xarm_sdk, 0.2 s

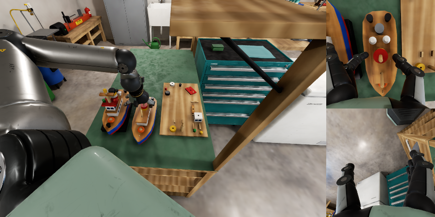R 379 -395 1134, 0 1 -100, 0 100 1, 126, tips 0 -75 145, 23 74 147, 0 74 147, -23 74 147. L 459 387 966, 34 16 -93, 35 -94 -3, 57, tips 0 38 145, 23 -100 131, 0 -37 147, -23 -97 133. Base. Head 33 48. Camera 119 43 1465, 56 36 -75, 54 -84 0
right.set_servo_cartesian([378.9, -395.4, 1133.9, 179.7, 0.0, -179.9])
right.set_gripper_position(850)
right.move_thumb(0.0, -75.3, 145.1)
right.move_index(23.0, 73.6, 146.7)
right.move_middle(0.0, 73.6, 146.7)
right.move_ring(-23.0, 73.6, 146.7)
left.set_servo_cartesian([458.9, 386.9, 966.4, -178.1, -21.9, 19.6])
left.set_gripper_position(383)
left.move_thumb(0.0, 38.0, 145.1)
left.move_index(23.0, -100.3, 131.2)
left.move_middle(0.0, -36.6, 146.7)
left.move_ring(-23.0, -97.0, 133.5)
base.move(0.0, 0.0, 0.0)
head.move(32.8, 48.2)

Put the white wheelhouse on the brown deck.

right.set_servo_cartesian([379.1, -395.3, 1134.0, 179.6, 0.0, -179.9])
left.set_servo_cartesian([459.2, 386.6, 975.6, -178.1, -21.9, 19.6])
left.set_gripper_position(392)
left.move_thumb(0.0, 39.0, 145.1)
left.move_index(23.0, -101.9, 130.0)
left.move_middle(0.0, -37.3, 146.8)
left.move_ring(-23.0, -101.8, 129.7)
